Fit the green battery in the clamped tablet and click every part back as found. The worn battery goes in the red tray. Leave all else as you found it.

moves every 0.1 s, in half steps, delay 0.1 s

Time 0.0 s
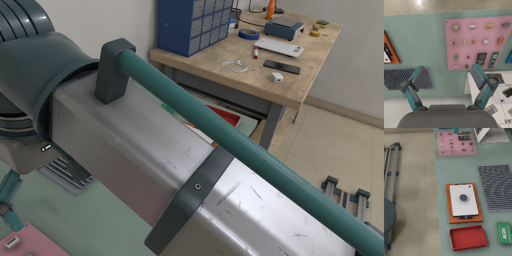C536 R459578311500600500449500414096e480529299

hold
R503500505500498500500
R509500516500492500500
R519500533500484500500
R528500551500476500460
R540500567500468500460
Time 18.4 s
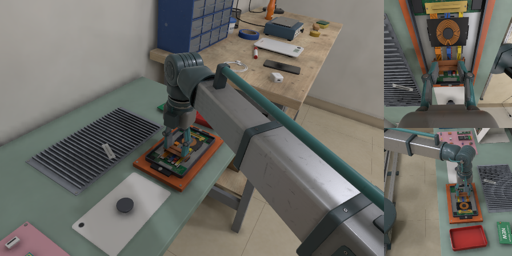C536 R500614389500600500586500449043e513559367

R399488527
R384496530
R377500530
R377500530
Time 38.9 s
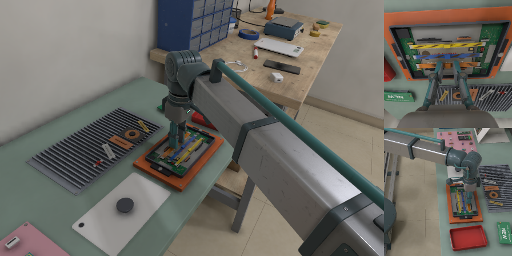C536 R502617398500600500449500414022e514562376

R500504500500500500490
R500504500500500500490
R500504500499500498490
R500504500499500498492
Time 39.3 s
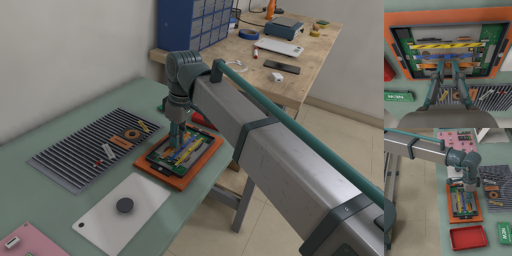C536 R502617398500600500449500414012e514562376

R500504500500500500494
hold
hold
hold
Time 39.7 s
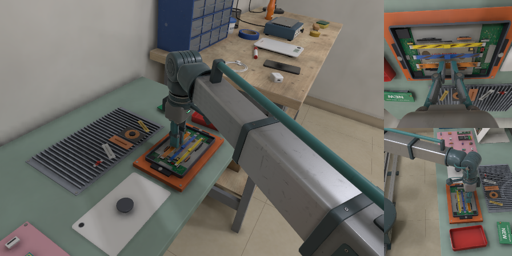C536 R502617398500600500449500414011e514562376

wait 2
R500492500
R494480502
R472470512
R443472523
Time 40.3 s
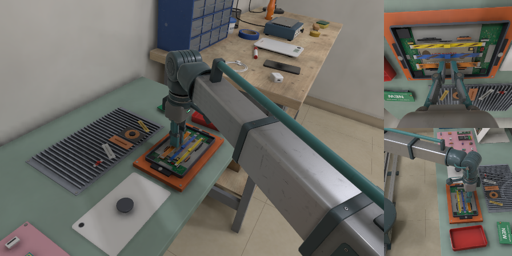C536 R502615398500600500449500414011e513560377

R412480538
R389490547
R378496552
R374500554
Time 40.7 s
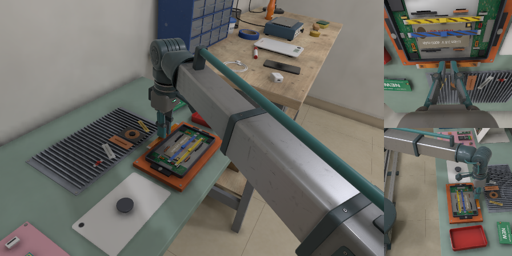C536 R487612404500600500449500414011e498557384

R373500553
R373500553
R372500554
R376502553500500500500
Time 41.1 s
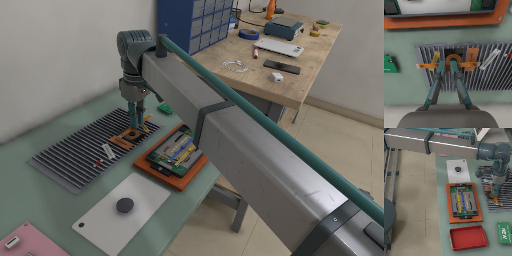C536 R466612413500600500449500414011e478557394

R391514547
R412528538
R446540524
R472540510
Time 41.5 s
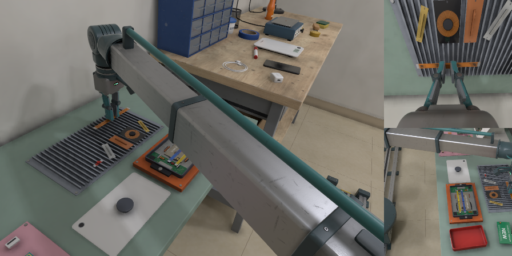C536 R448615421500600500449500414011e462560402

R492528503
hold
hold
hold
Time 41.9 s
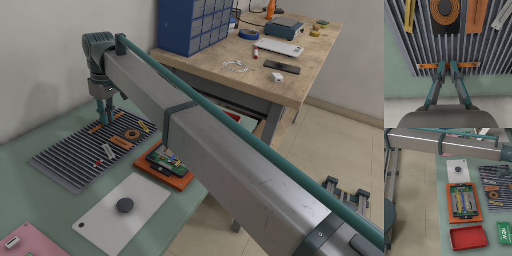C536 R446619422500600500449500414011e461563402

hold
R500500500500500500511
hold
hold
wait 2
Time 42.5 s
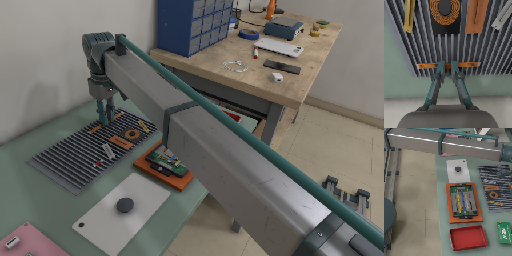C536 R446619422500600500449500414022e461563402

hold
R500494500
R500482500
R511470495
R528460488
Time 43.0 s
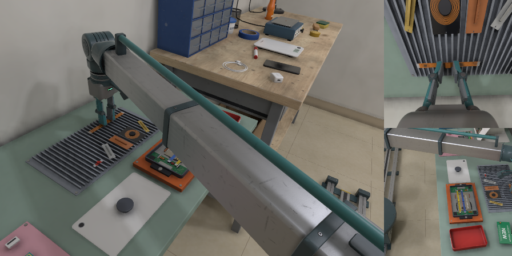C536 R446618422500600500449500414022e462561402

R556462475
R586474462
R606490452
R615498448
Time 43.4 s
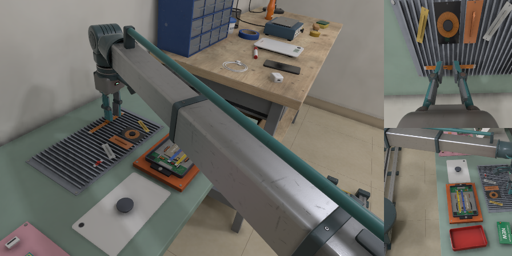C536 R456612417500600500449500414022e473557396

R618500449
R618500449
R620500448
R620500448
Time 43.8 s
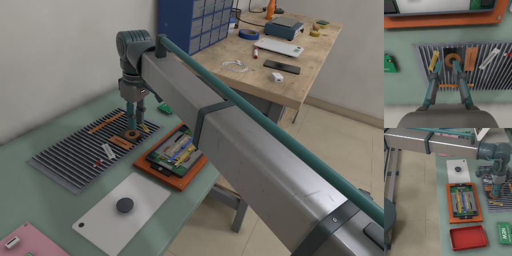C536 R476612409500600500449500414022e492557387

R618500449
R618500449
R610506452
R595514458
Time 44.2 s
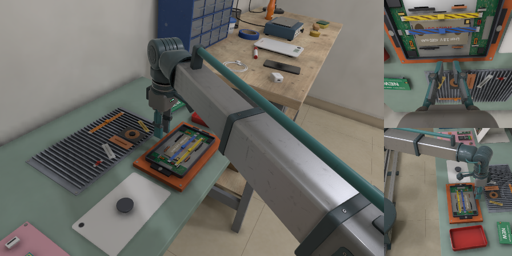C536 R496612400500600500449500414022e511558377

R569524469
R539530482
R514528492
hold
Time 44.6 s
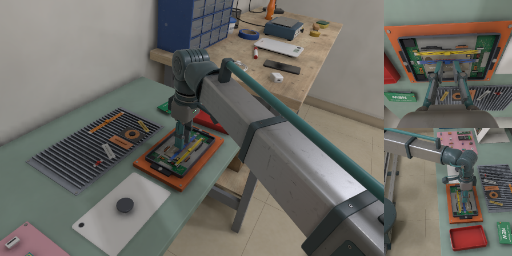C536 R507616395500600500449500414022e519561373

R500508500
R500504500500500500490
R500504500500500500490
R500504500500500500490
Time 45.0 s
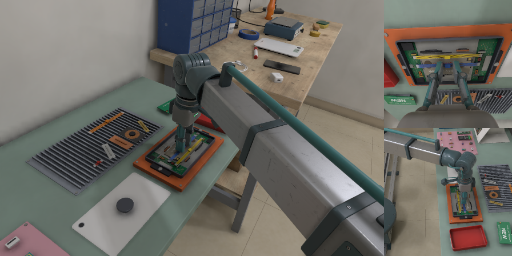C536 R507617395500600500449500414022e519562373

R500504500500500500490
R500504500500500500494
hold
hold
